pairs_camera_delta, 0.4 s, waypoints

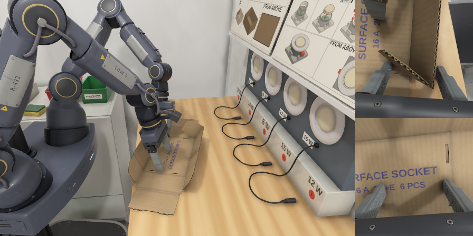R -43 128 795, 27 87 42, -21 48 -85, 90. L -74 53 917, -6 98 17, -98 -9 19, 69. Base. Camera 517, -1 -87 -49

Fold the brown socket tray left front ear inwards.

R: position x=+0 y=+9 z=+5 rotation rx=+0.2 ry=+0.3 rz=+0.3 | L: position x=+13 y=+16 z=-33 rotation rx=-0.2 ry=+0.1 rz=-0.1 | base forward=+0 left=+0 turn_left=+0.0
